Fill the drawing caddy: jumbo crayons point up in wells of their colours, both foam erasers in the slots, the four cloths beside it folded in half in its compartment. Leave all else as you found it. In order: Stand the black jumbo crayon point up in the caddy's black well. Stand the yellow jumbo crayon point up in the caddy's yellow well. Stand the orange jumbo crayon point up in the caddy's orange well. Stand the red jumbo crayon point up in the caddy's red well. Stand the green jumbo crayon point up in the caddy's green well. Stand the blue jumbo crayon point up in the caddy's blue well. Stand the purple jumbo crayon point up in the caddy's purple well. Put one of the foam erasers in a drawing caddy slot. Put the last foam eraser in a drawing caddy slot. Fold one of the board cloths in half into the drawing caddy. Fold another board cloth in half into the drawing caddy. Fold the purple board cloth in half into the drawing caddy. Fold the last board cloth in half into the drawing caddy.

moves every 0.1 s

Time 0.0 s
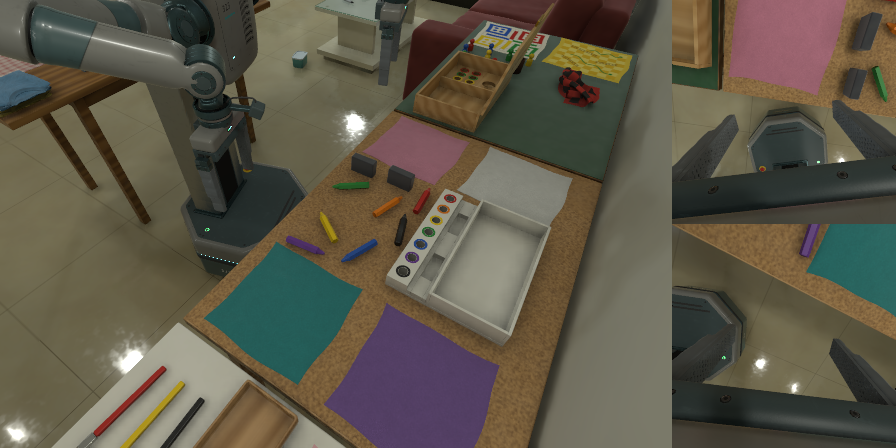C549 R444647402500600500473500404128e364551393 L536625493500600500473500404128e536582574

R499499501 L499499501
B501496497
B505487488
B509473477
L499500497 B513461466
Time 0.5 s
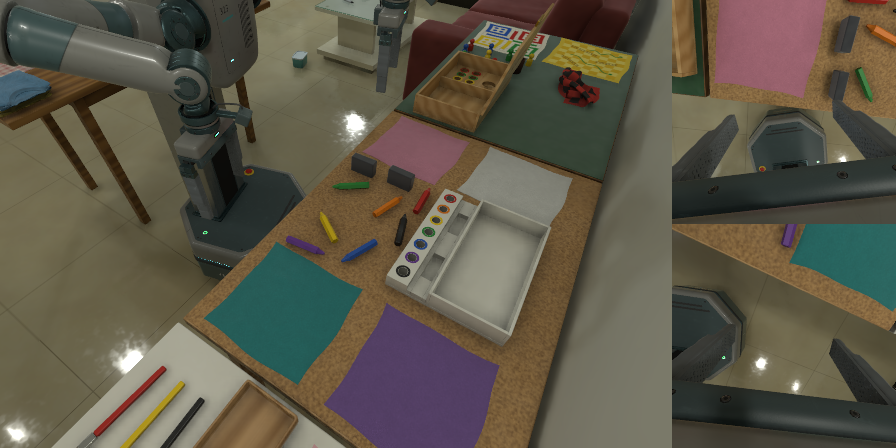C549 R438646393500600500468499405128e359551388 L533625479500600500468499405128e537582563

B516451458
B517445452
B518442450
B518443451
B516447454
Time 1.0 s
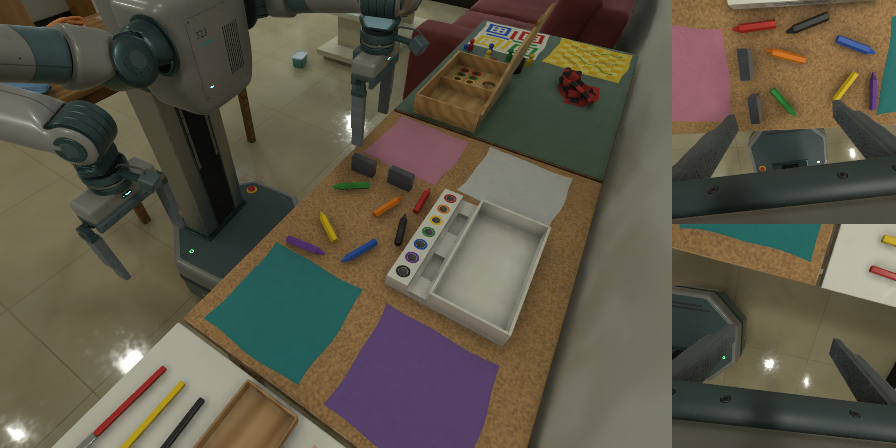C549 R409647356500600501452500412128e332551367 L518625424500600501452500412128e538582509

B514455460
B511465469
B507477480
B503490491
hold
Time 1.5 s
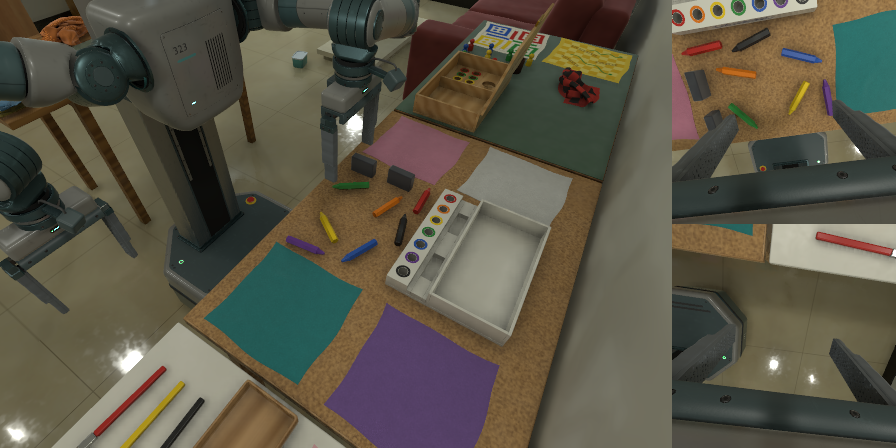C549 R393647342500600501445501417128e315551358 L508625400500600501445501417128e534582479

hold
hold
hold
hold
hold
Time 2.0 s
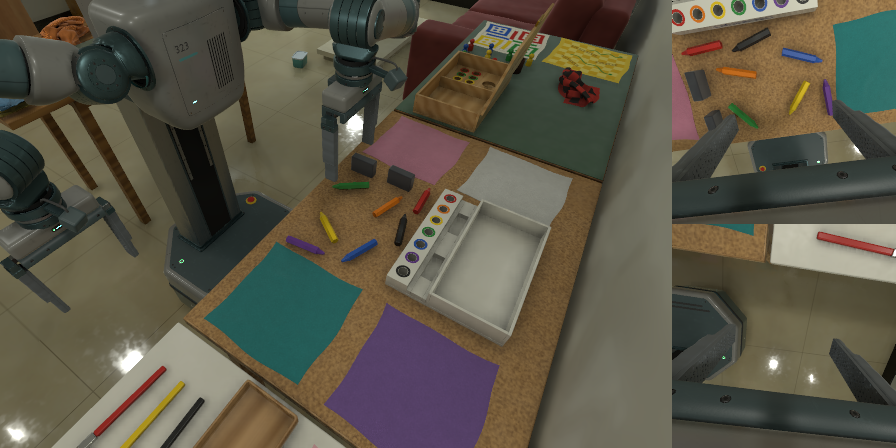C549 R394647342500600501445500417128e315551358 L508625400500600501445500417128e534582478

hold
hold
hold
hold
L502502502499496502496e502496504
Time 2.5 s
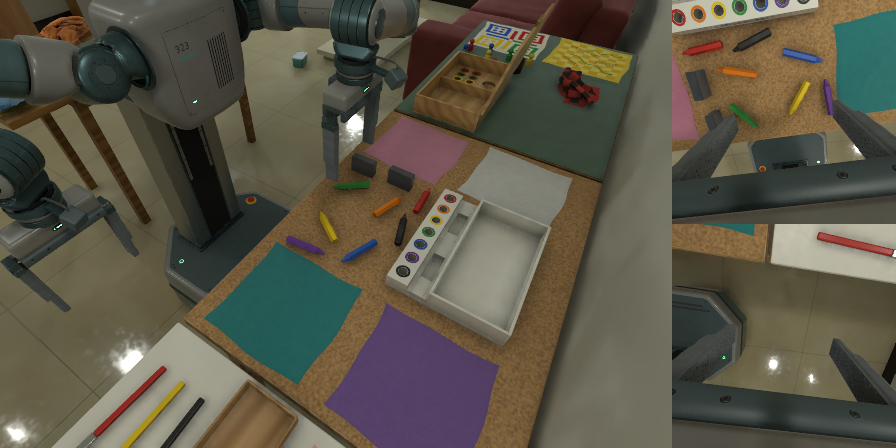C549 R394647342500600500445500417128e315551358 L508625401500600500445500417126e534582478

L505504502499492504489e504492509
L509508503498486506500e507488516
L511510503497482508494e509493518
L512512503496479508500
L512512503496479509493
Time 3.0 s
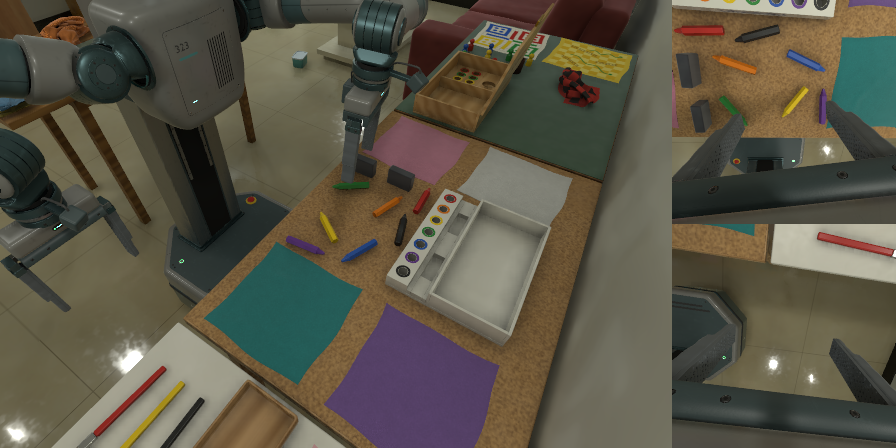C549 R394647342500600500445500417128e315551358 L512629401491599496466493406104e537579485

L512513503496478509500
L513512502497478510493
L513512502497478510500
L514512502497479509493
L513512502496479509500
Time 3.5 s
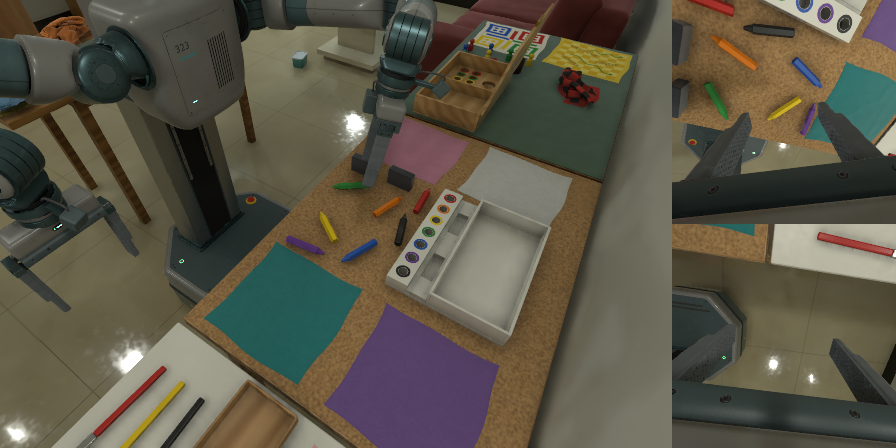C549 R394647342500600500445500417128e315551358 L518635402480597486499486401090e542586493

L513512502496479509493
L514512502496478509500
L514512502497478509493
L514512501497478509500
L514512501496479510494
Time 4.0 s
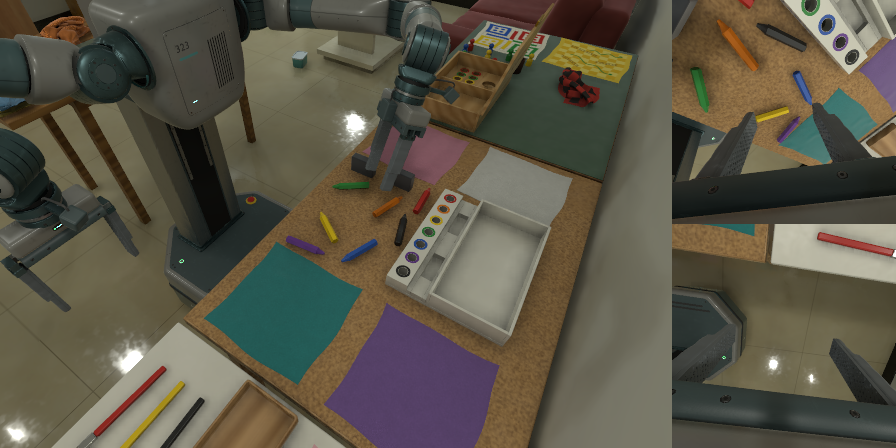C549 R394647342500600500445500417128e315551358 L524641402474593474532483407070e545594502

L515511501496479509500
L515511502496479509493
L515511502496478509500
L515512501496478509493
L515512501497478510500
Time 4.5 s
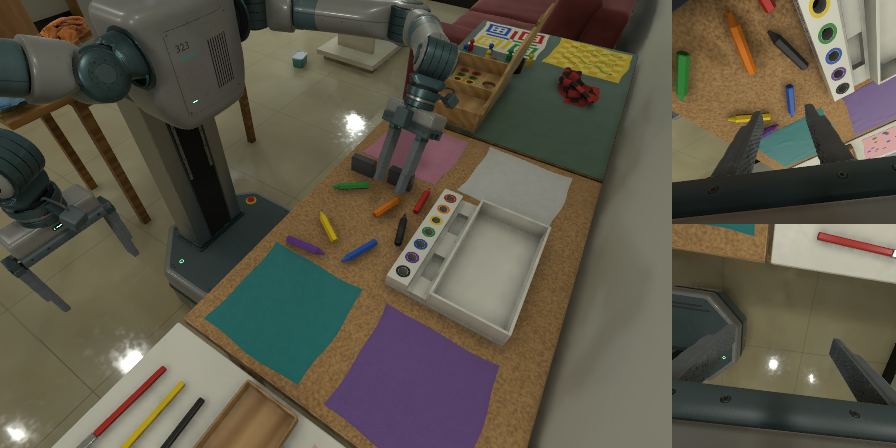C549 R394647342500600500445500417128e315551358 L531646402472587460562485423056e548601512

L515512501497478510493
L516511501496479509500
L516511502496479509493e502513521
L516511502496479509500e502511521
L516511502497478509495e501512520
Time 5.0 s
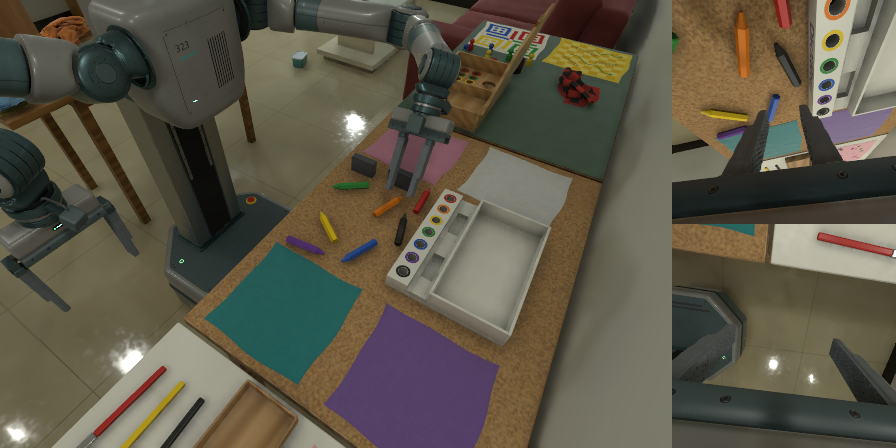C549 R394647342500600500445500417128e315551358 L537651402475581447585492447037e549607521

L515511502497479509500e500514517
L514509502497481508497e500512515
L511508502497485506500e500509512
L509506502498489504500
L505503501498494503500
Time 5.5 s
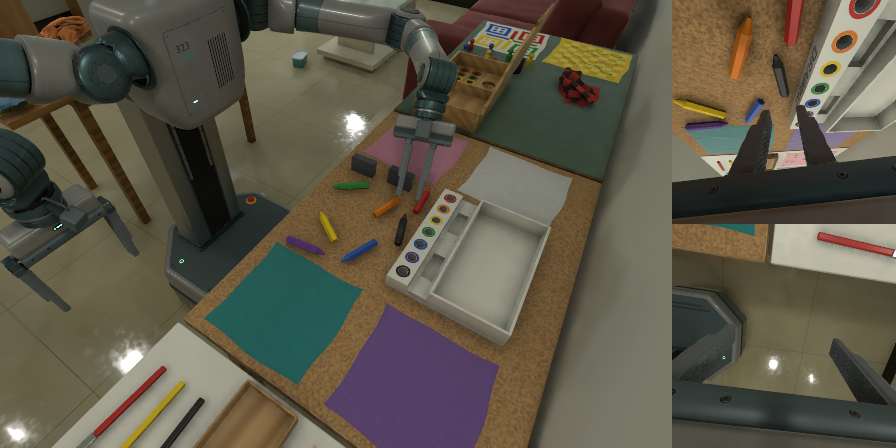C549 R394647342500600500445500417128e315551358 L543655403481577439595499469034e549611528

L502501501499497501500
hold
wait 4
L500498502
hold
hold
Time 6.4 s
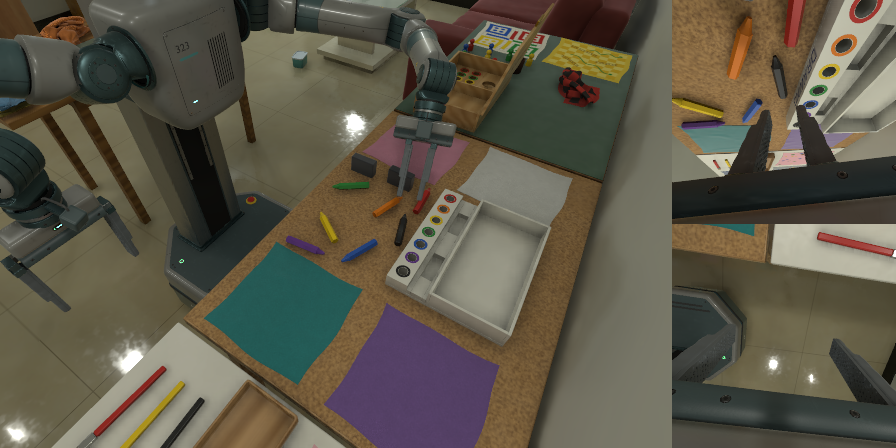C549 R394647342500600500445500417128e315551358 L543655403481577439596500471034e549612529

hold
L498513499
L497527497
L496538495
L497540494
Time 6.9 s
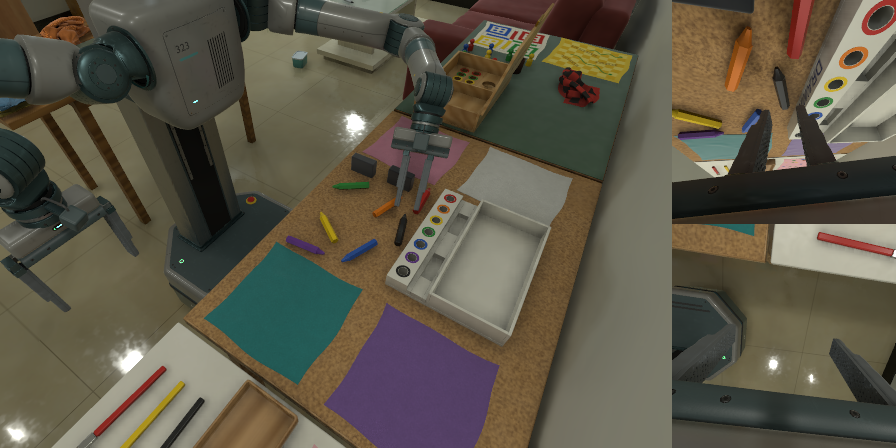C549 R394647342500600500445500417128e315551358 L542664401481577439596500470034e548616528

L497540493
L497538494
L497527496
hold
hold
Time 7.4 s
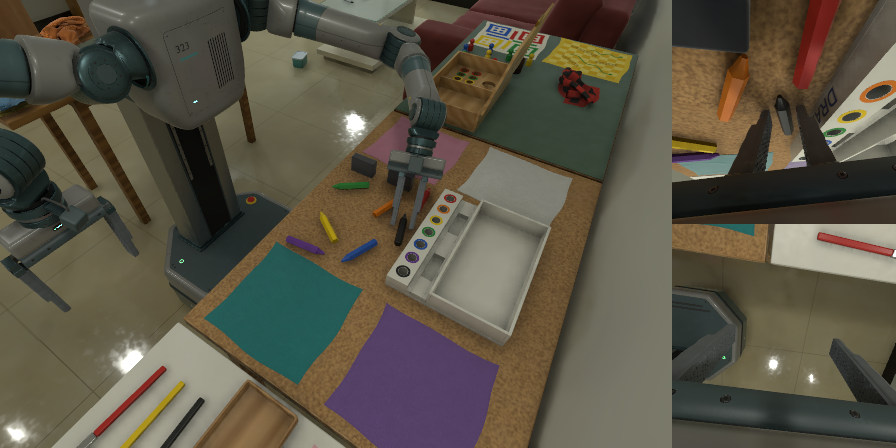C549 R394647342500600500445500417128e315551358 L541677399481577439596500470034e546623525

hold
hold
L500499501500500501492
hold
L500499501500500500492
hold
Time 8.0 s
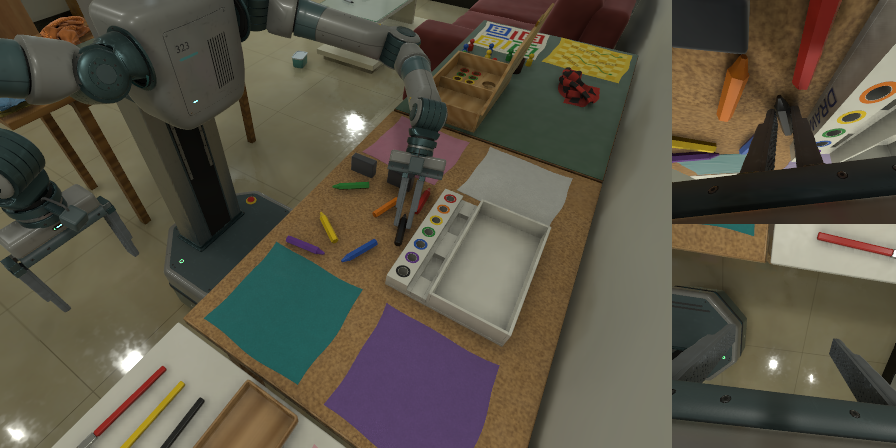C549 R394647342500600500445500417128e315551358 L541677399481577439596501471019e546623525

L499499501500500500492
hold
L500499501500500500492
hold
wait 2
L500487501
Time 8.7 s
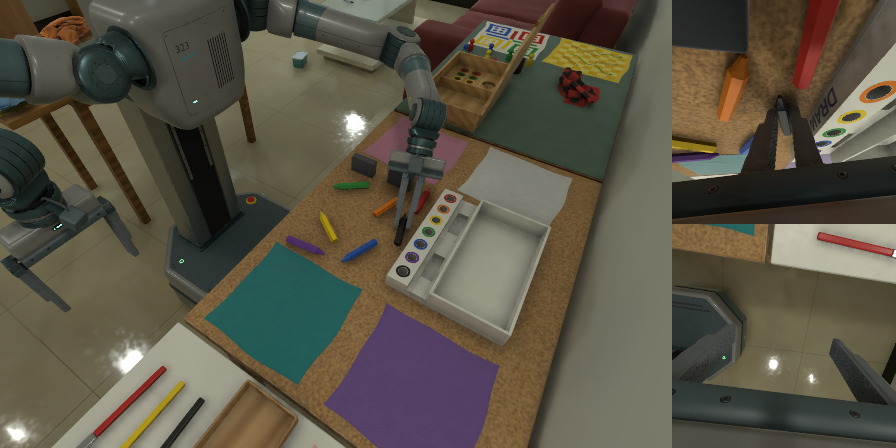C549 R394647342500600500445500417128e315551358 L541677399481577439596500470018e546623525

L500475501500501499500
L499462499500505495500
L498459498501509491500
L498464495502512487500
L498472494503514485500
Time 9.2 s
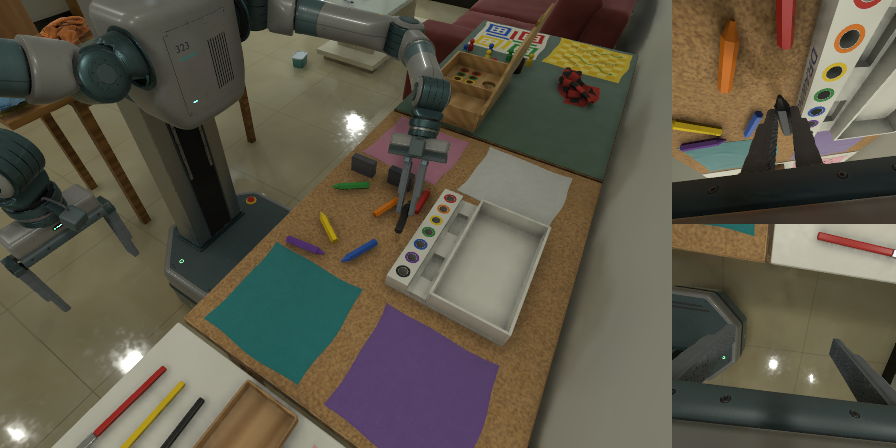C549 R394647342500600500445500417128e315551358 L541662398483580442591490461018e548615523

L499478493503515483500
L499480494503516482500
L499480493503516482500
L499480494503515483500e499473482
L499480493503515483500e498474481
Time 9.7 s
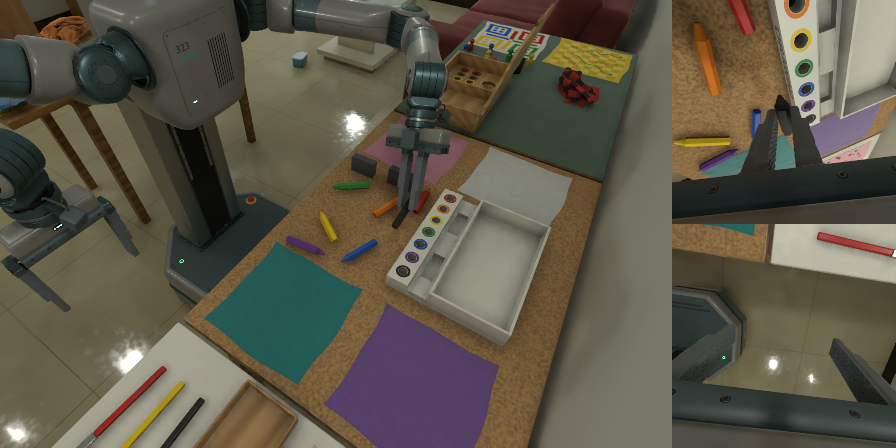C549 R394647342500600500445500417128e315551358 L541654394492585449575471440018e548605514

L500480493503515483500
L499480493503516482500
L499482492503516482500
L499486491503516482500
L498490490503515483500
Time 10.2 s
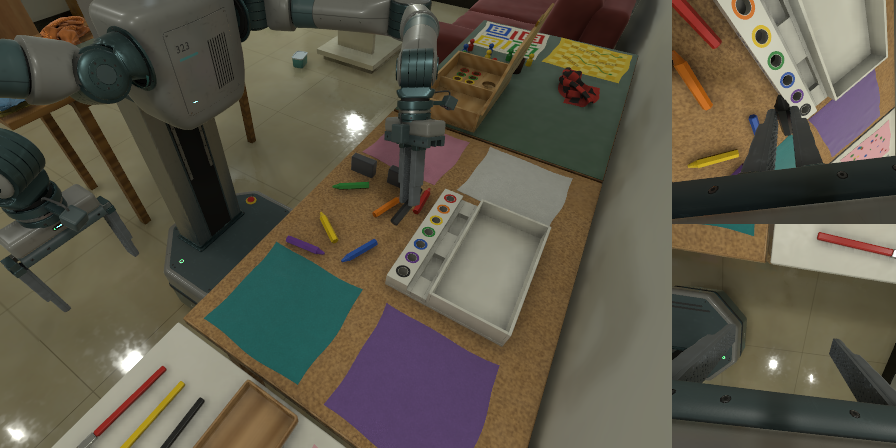C549 R394647342500600500445500417128e315551358 L541647390503588454549458424018e547595507

L499495489502515483500
L498496488502515483500
L498497488502516482500
L498497488503516482500
L498497488503516482500
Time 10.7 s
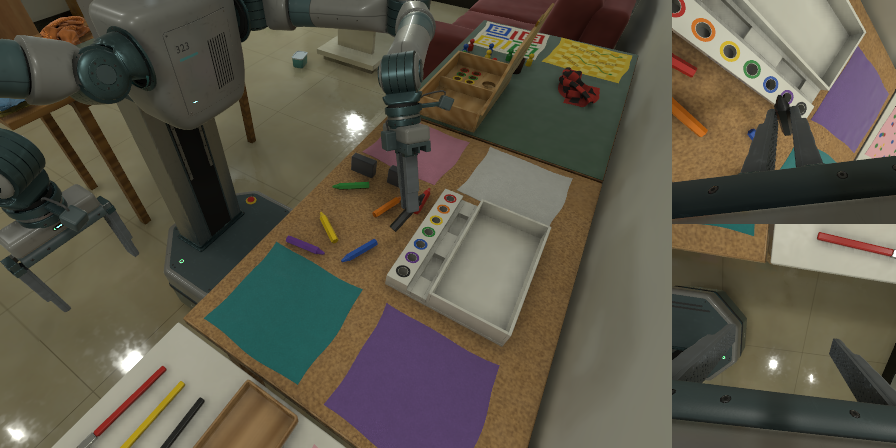C549 R394647342500600500445500417128e315551358 L540646385515588455519453414018e544591500

L498497487503515483500
L498497487502515483500
L498496487502515483500
L498497487502516482500
L498497488503516482500
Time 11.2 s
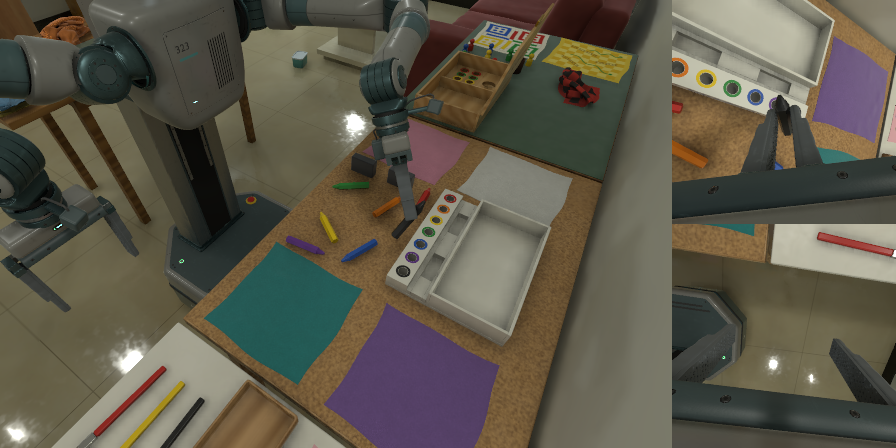C549 R394647342500600500445500417128e315551358 L539645379527584454486456411018e542587493

L497499488503516482500
L497499487503515483500
L497500487503515483500
L497501487502515483500
L498501487502516482500
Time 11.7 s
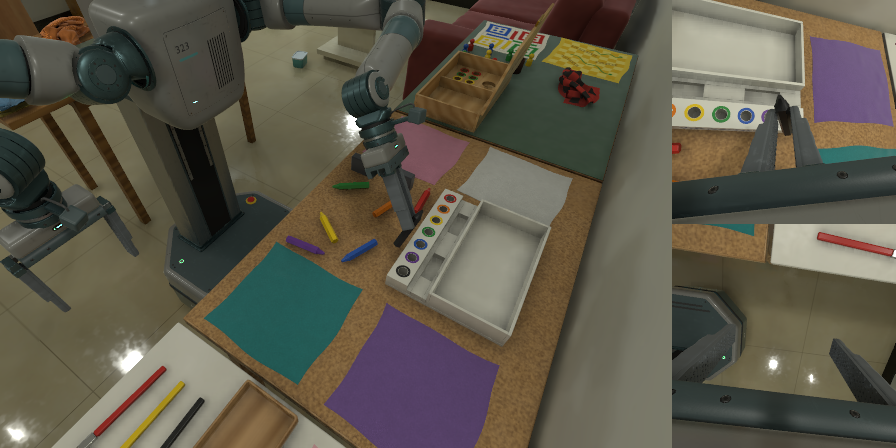C549 R394647342500600500445500417128e315551358 L538646372537578450456467416018e539584488

L497501487502516482500
L497500487503516482500
L497501487503515483500
L497500486503515483500
L497501487502515483500
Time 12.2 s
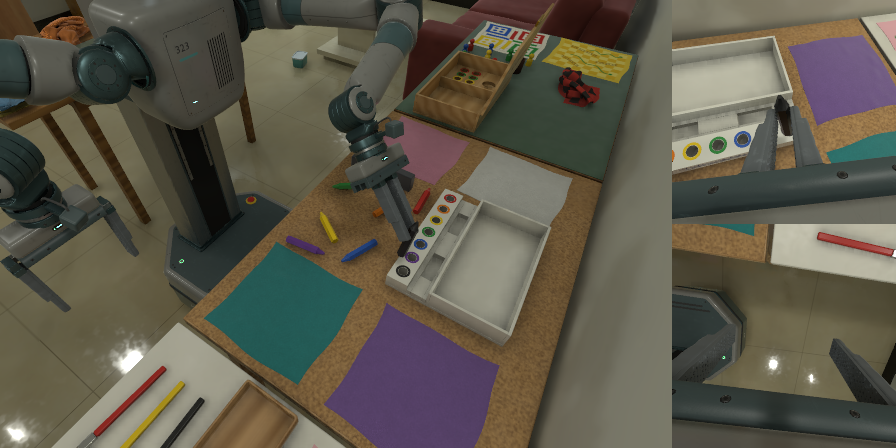C549 R394647342500600500445500417128e315551358 L538647366544570444432486428018e536583483

L497504487502515484500
L497509489502513485500
L497515493501509490500
L498518497501505494500
L499514500
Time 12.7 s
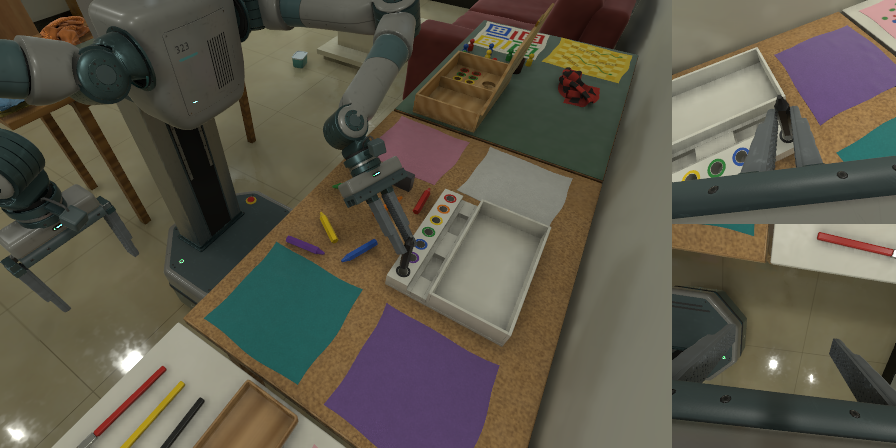C549 R394647342500600500445500417128e315551358 L537652362547564439421500439018e535585480

L500507501500501499500
hold
hold
hold
L499502501
L499506501
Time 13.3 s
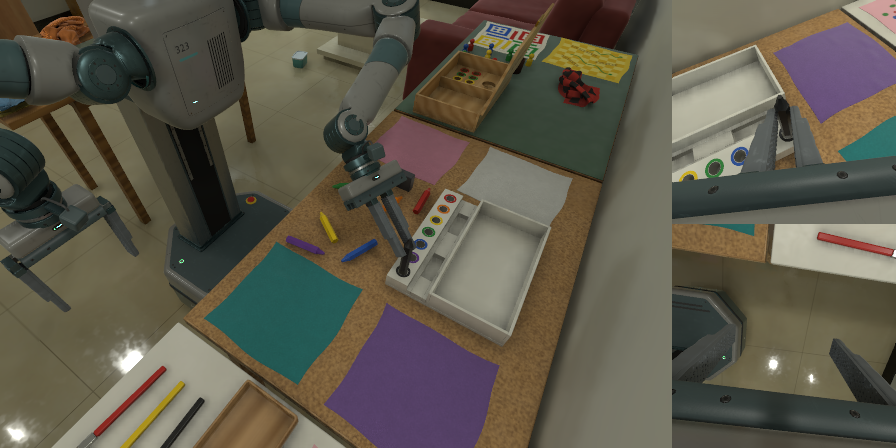C549 R394647342500600500445500417128e315551358 L537654362547564439421500439018e535586480

L499509501
L500511501
L500513501
L500516502
L500517502
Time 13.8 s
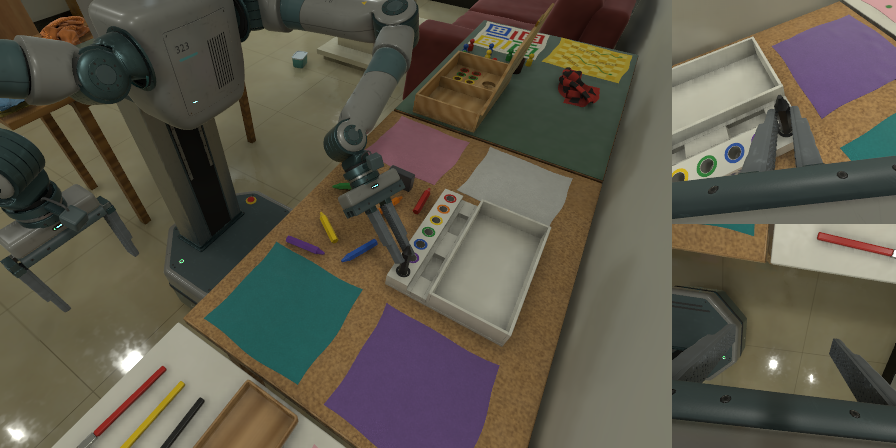C549 R394647342500600500445500417128e315551358 L537660362547564439421500439018e535590479

L500515502
L499510501
L499504501
hold
hold
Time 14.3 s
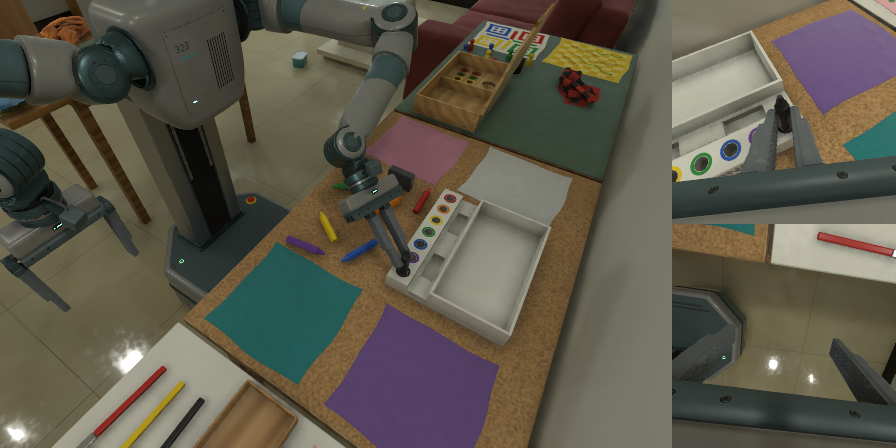C549 R394647342500600500445500417128e315551358 L537663362547564439421500439018e535593478

L499501501500500501515
L499501501500500501509
hold
hold
L499497503
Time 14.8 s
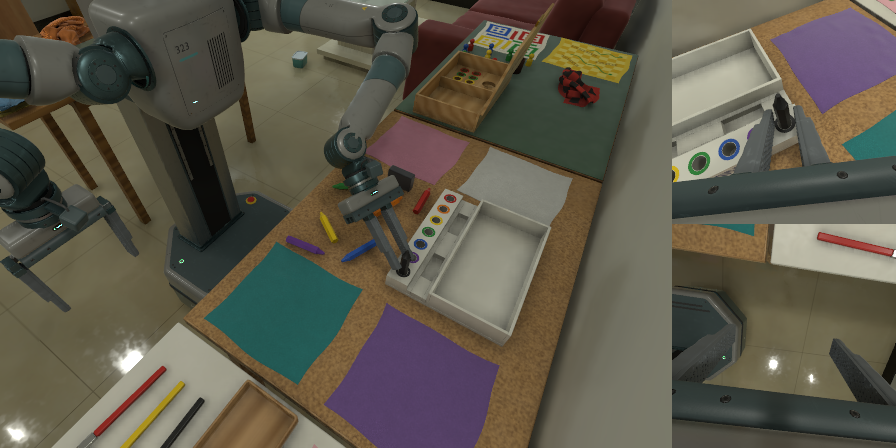C549 R394647342500600500445500417128e315551358 L536664362546564439421500439027e535593479

L495490508
L491481515
L484469523
L480463529
L484471523
